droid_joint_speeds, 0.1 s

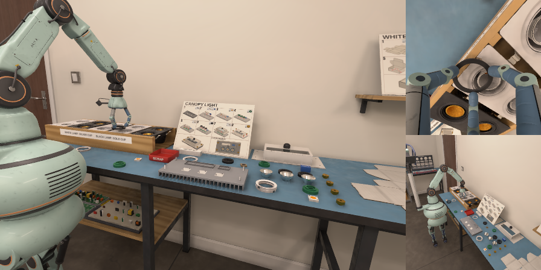R joints 99 31 109 12 43 -27, -93 -468 939, 1 1 -100, 14 -99 -1, 56, tips 0 -36 146, 31 18 146, -31 18 146. Torso joints 273. Base. Camera -854 478 1150, 28 -93 -22, -96 -29 3

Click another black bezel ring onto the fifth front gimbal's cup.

[0.40, 0.30, -0.45, -0.06, 0.20, -0.33, 0.71, 0.000, 0.000, 0.000, 0.000, 0.000, 0.000, 0.000, 0.000, 0.000, 0.000, 0.000, 0.000, 0.00]
